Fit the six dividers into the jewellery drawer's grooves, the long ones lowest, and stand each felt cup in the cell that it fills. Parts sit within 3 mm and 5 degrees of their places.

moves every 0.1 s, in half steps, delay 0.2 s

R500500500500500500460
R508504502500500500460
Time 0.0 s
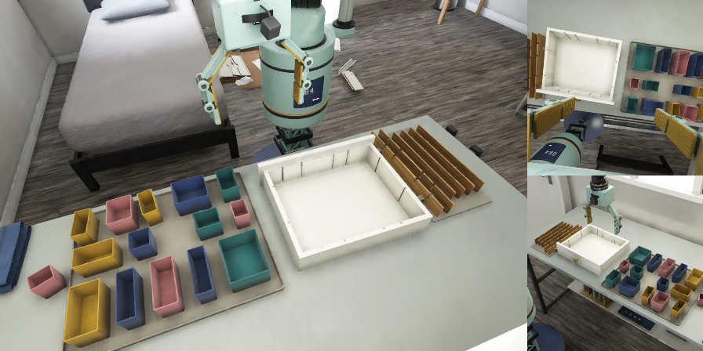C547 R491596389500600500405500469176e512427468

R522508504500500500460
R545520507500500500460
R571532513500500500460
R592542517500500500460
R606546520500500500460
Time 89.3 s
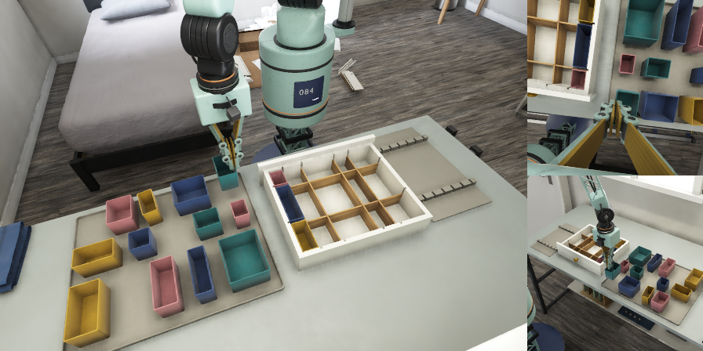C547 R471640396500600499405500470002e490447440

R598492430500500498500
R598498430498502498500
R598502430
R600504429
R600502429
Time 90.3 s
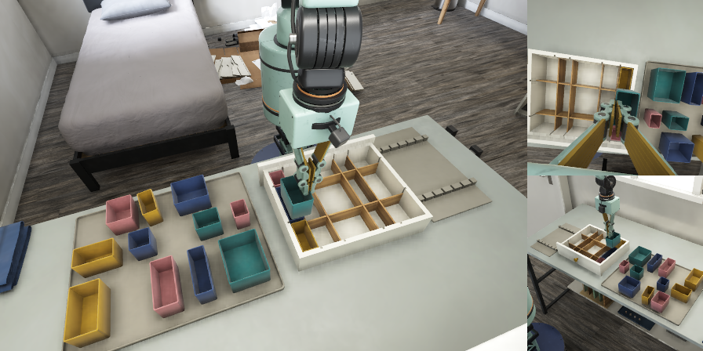C547 R522631359497600502404498472002e527451426

R538516475
R521518486
R507514493
R502504498
hold
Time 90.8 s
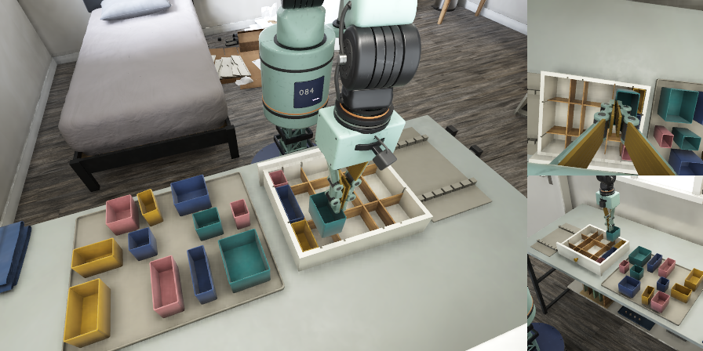C547 R534634351498600500404499472002e532456422

hold
R500510500
R500520500
R500526500498500500500
R500528502
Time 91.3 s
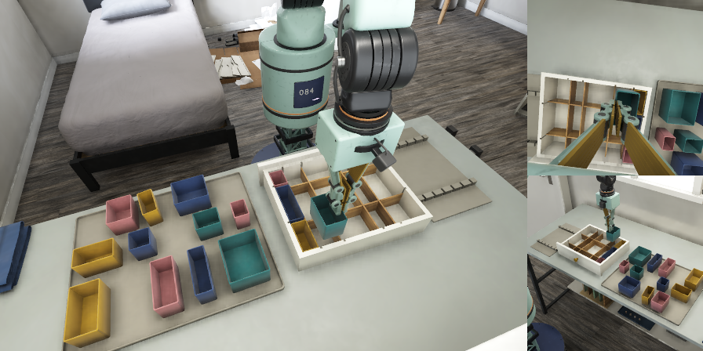C547 R534636351499600500404499472002e532457421

R500532502
R500538498
R500546500
R500554500
R500550500
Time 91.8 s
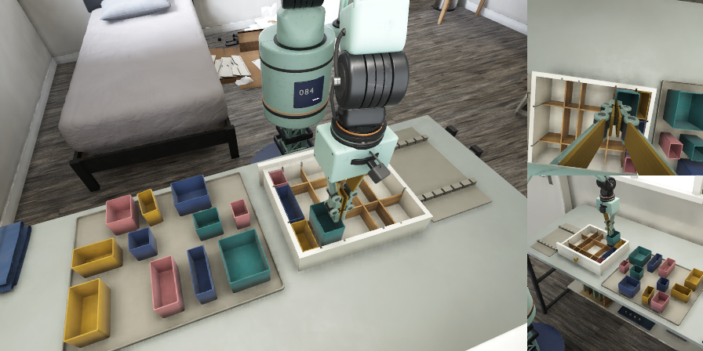C547 R534645351499600500404499472002e532462415

R500540500
R500526500
R500520500500500500510
R500510500500500500507
hold
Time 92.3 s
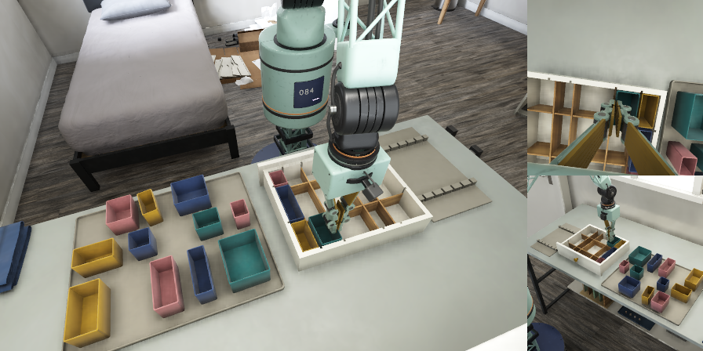C547 R534655351499600499404499472002e533468410

hold
hold
hold
hold
hold
R500484500
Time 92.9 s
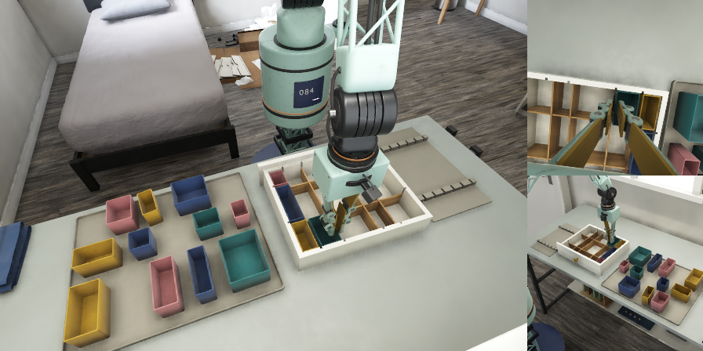C547 R534657351499600499404499472013e533469409

R498466500
R479442494
R454434484
R419448475
R391474465
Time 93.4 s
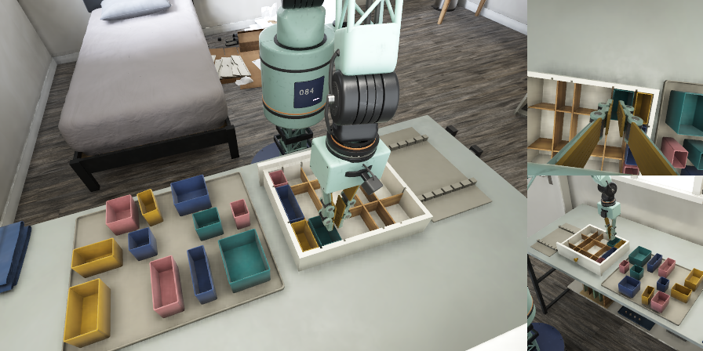C547 R531648350499600499404499472013e531464413

R375496460
R374500460
R375502460500498502500
R375502460
R375500460
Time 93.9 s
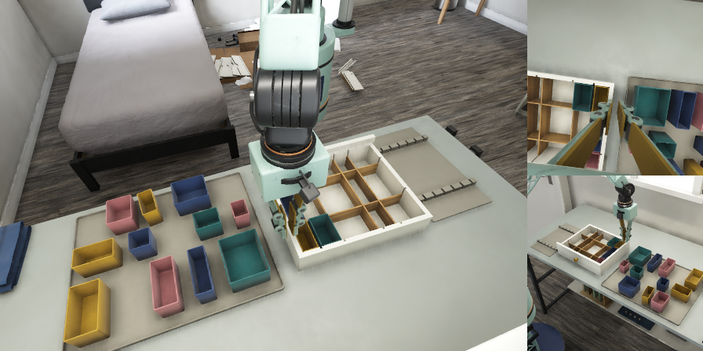C547 R501642341501600500404501471013e513464414

R375502460497498504500
R374504460
R373502462
R375504462500500502500
R379506461
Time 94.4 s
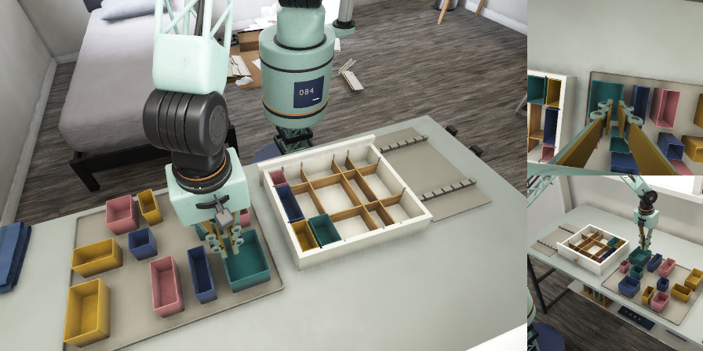C547 R465642329501600500405501470013e489475410

R395512466497498504500
R419518475
R452522484
R477526491
R493516496
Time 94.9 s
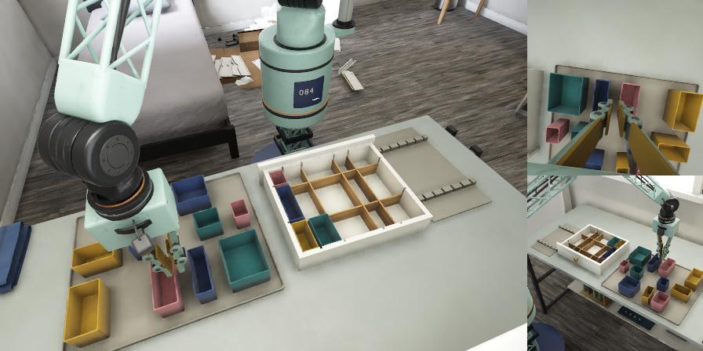C547 R440645322502600501405502469013e475487406

hold
hold
hold
R500510500
R500522500
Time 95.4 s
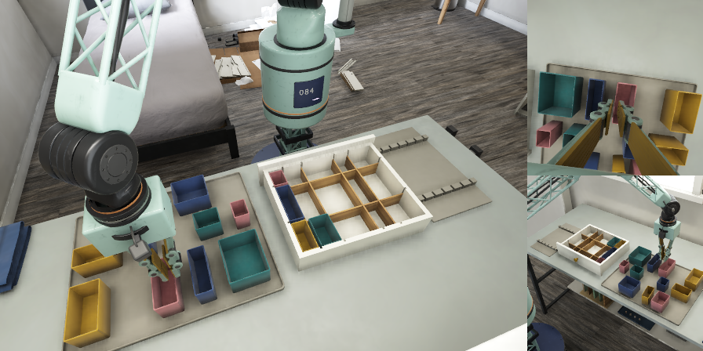C547 R439647322500600500405500469013e474487406

R500536500
R500542500
R500536500
R500524500
R500510500
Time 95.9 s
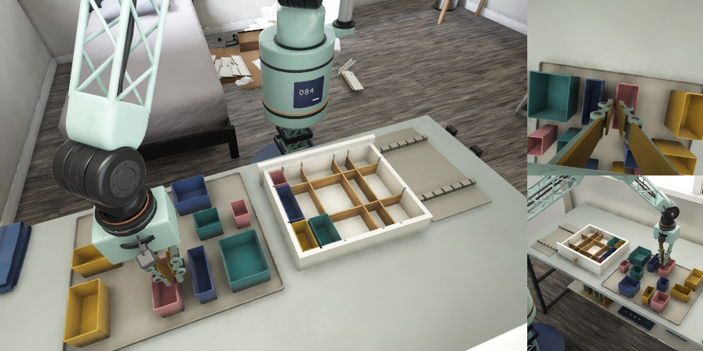C547 R439655322500600500405500469013e474491403

R500502500
hold
R500500500500500500487
hold
hold
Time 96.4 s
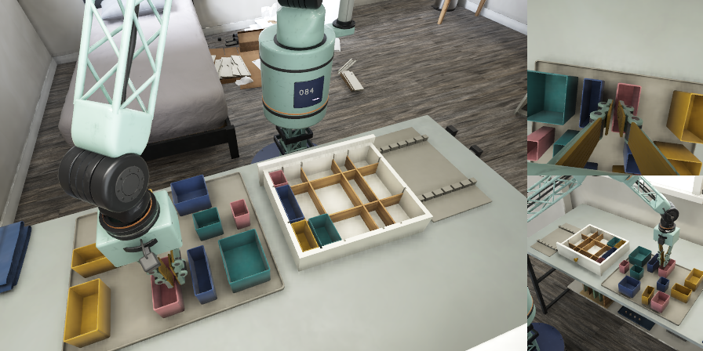C547 R439657322500600500405500469013e473493402

hold
hold
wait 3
R500484500
R500464500
R500430500
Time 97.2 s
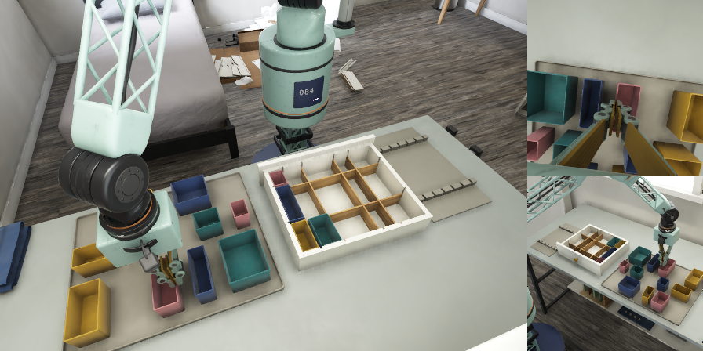C547 R439657322500600500405500469002e473492403

R505408503
R532400521
R561416539
R587448555502502500500
R603476566
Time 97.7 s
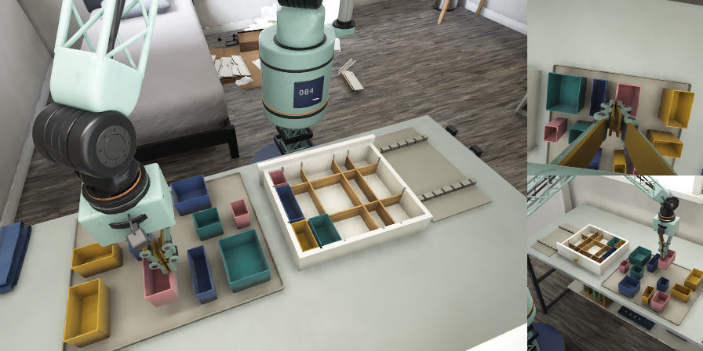C547 R442638323500600499405500469002e477480410

R608494569
R610498570
R608500569505502497500
R608502569
R610500570
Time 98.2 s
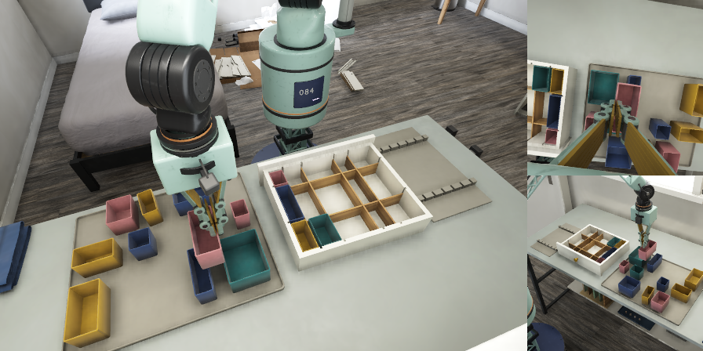C547 R471631342499600498405498470002e497459422

R610500570
R608502569504502499500
R608502569
R608502569
R604502568
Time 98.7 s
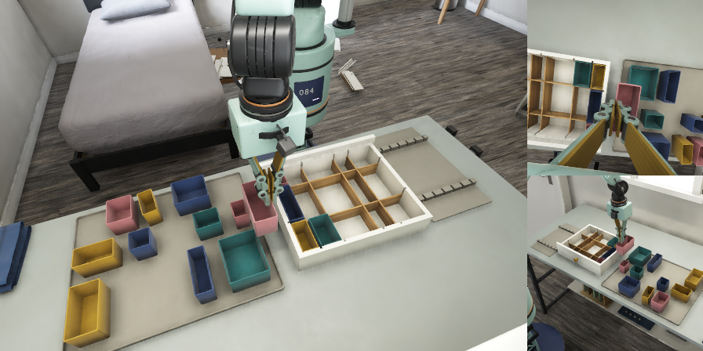C547 R501631360498600498404497472002e515449430

R590506557
R572512545
R545518528
R523518515
R509512504
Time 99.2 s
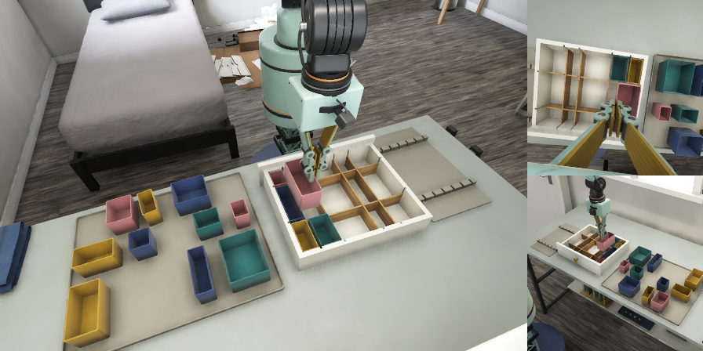C547 R525633376497600499404497472002e528445434

R504504501
hold
hold
R500510500
R500520500
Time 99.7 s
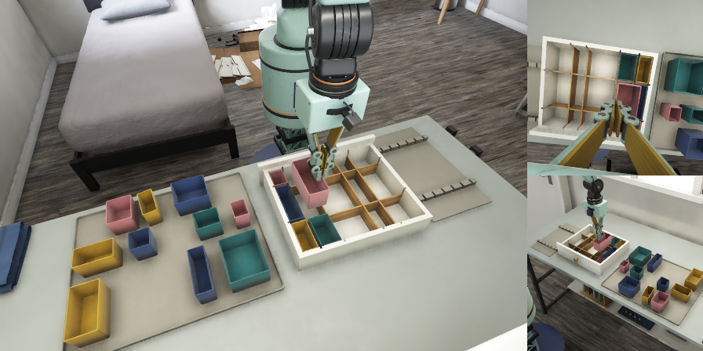C547 R527635377499600500404499472002e528446433

R500526500498500500500
R500528500
R500532500
R500538500
R500546502
